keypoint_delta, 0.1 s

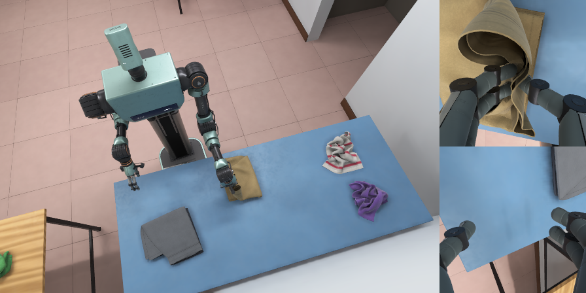R -520 1329 376, 9 91 -41, 15 -42 -89, 85, tips 0 -52 146, 12 51 147, -12 50 147. L 13 1395 371, 13 99 5, -94 14 -32, 0, tips 0 13 143, 12 -3 146, -12 -4 146. Base. Camera 2301, -3 91 40, 100 4 0

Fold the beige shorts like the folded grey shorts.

R500500500t500500500i500499500m500500500 L491511497498500499498500499t500479489i500521488m500519489 B500500500
